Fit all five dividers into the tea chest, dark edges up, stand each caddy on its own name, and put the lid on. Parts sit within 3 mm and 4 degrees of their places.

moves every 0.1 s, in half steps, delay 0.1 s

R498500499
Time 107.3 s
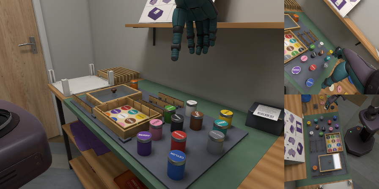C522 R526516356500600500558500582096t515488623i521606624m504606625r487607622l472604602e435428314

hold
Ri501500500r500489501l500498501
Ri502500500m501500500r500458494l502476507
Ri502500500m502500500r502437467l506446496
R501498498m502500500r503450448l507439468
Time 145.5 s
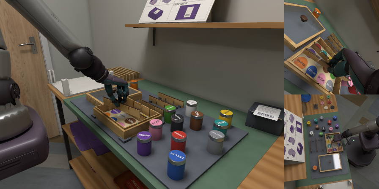C522 R476575414517598493568493573002t514537625i521553626m504554625r490540566l479539560e401456374

Rt501506498i500508501m501502500
Rt501507498i500508501
Rt501508497i500506500
R501498498500502500500i500498498m500498500
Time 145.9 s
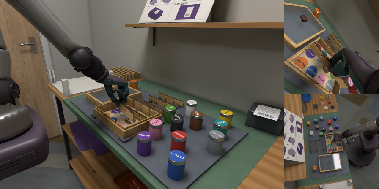C522 R476575414517598493568493573003t515541624i521561627m505556625r490540566l479539560e401456374

R501498498499506502500t500503499i500490497m500496500
R502498501500512504500
R503496502501516506500
R503496502501516506500t499499500m499498498
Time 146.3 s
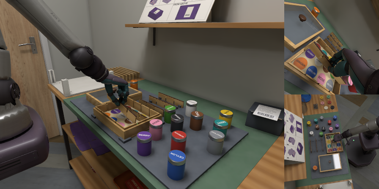C522 R476575414516598492571495570002t515540624i522557625m504556627r490540566l479539560e401456374

R504496500501514506500t499499501m499497497
R502498501500510504500m499497496
R503498499t500503500m500497497
Rt501506498
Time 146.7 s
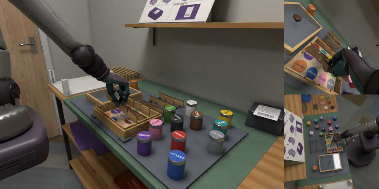C522 R476575415512599491576496565003t514536626i521554625m503553623r490540566l479539560e402456373

Rt502509496m501500501
hold
hold
hold
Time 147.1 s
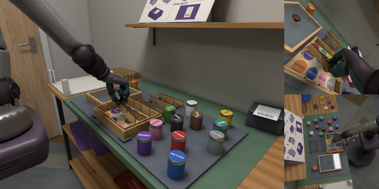C522 R477575415512599491577497564002t515538624i521555625m504555625r490540566l479539560e402456373

hold
R498500499496498500500
R498500499488496500500
R499498502479494499500
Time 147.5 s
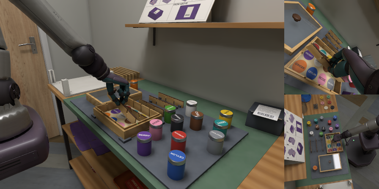C522 R476575415512599490576498564002t515538624i521555625m504555625r490540566l479539560e402456373

R499496502474494500500
R499496502475494499500
R497496501481496500500
R498498499488496500500
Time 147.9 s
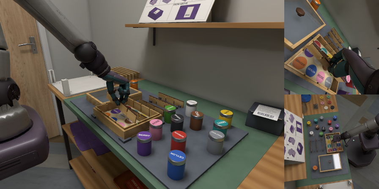C522 R476574415513597477574506567002t515538624i521555625m504555625r490540566l479539560e405455372

hold
hold
hold
hold
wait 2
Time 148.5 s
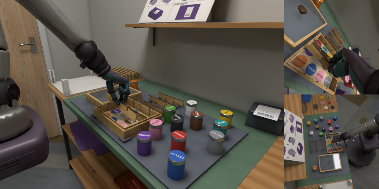C522 R476574415513596474573508567002t515539624i521555625m504555625r490540566l479539560e405455372

R499502497501500494500
R498502496501498487500
R495504497504496479500
R493504496505496473500
R493500496505496473500e350578610
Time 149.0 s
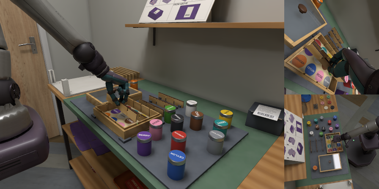C522 R476575415518595475573504568002t515539624i521555625m504555625r490540566l479539560e400457376

R495496497506496475500
R497494498503496483500
hold
hold
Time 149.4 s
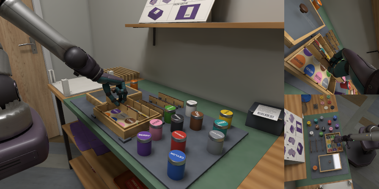C522 R476575414531592478572493569002t515539624i521555625m504555625r490540566l479539560e378469392

hold
hold
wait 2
R499504497
R499510497
